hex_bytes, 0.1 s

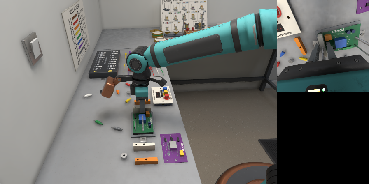R -3 526 662, 0 100 0, 2 0 -100, 25. Base. Camera 1372, -2 56 83, 100 4 0

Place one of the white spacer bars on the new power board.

8047FE7F6800800800C5D800800800
